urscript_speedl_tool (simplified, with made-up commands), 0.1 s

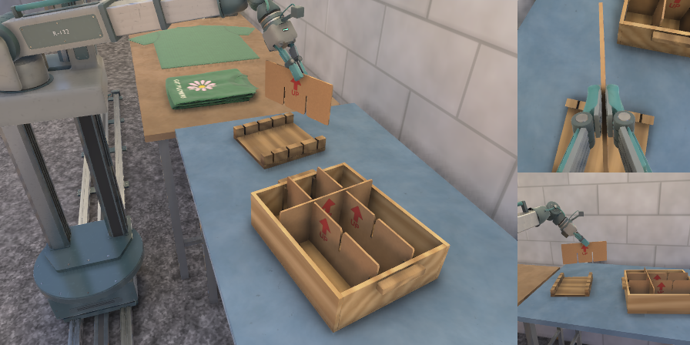R 103 380 984, 45 74 -50, -74 0 -67, 3. Camera 1484, 0 57 82, 100 0 0

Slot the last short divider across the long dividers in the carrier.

speedl(in_tool([0.139, 0.136, 0.124, 0.46, 0.02, -0.51]), a=5)
rq_move(255)
